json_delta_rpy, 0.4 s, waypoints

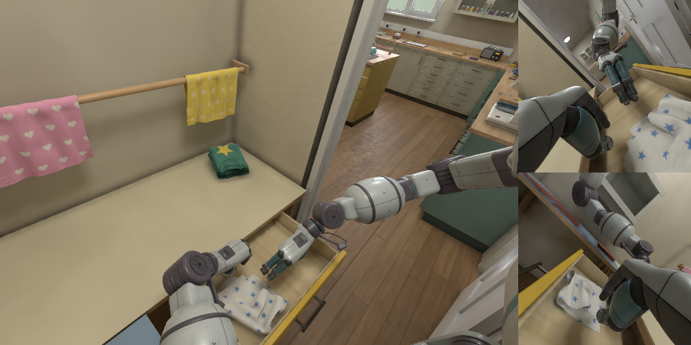R 419 -12 785, 26 37 -89, 5 92 40, 17, tips 21 39 153, 30 77 154, 6 77 154. L 515 56 795, 15 -34 -93, 4 94 -33, 18, tips 22 -39 153, 30 -77 155, 6 -78 154. Base. Camera 225 414 1526, 46 -64 -61, -75 -65 12

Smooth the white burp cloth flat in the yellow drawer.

{"right": {"position": {"x": 32.9, "y": 27.7, "z": -24.6}, "rotation": {"roll": 3.0, "pitch": -2.0, "yaw": -0.6}, "grip": 0.14, "thumb": {"thumb_x": 0.6, "thumb_y": 0.3, "thumb_z": -0.1}, "index": {"index_x": 0.0, "index_y": -0.7, "index_z": 0.1}, "middle": {"middle_x": 0.0, "middle_y": 0.2, "middle_z": -0.2}}, "left": {"position": {"x": 6.2, "y": -1.3, "z": -40.5}, "rotation": {"roll": -1.5, "pitch": -1.0, "yaw": 0.0}, "thumb": {"thumb_x": 0.1, "thumb_y": 0.4, "thumb_z": 0.1}, "index": {"index_x": 0.0, "index_y": 0.1, "index_z": 0.0}, "middle": {"middle_x": 0.0, "middle_y": 1.0, "middle_z": 0.0}}, "base": {"forward": -0.1, "left": 0.0, "turn_left": 0.0}}
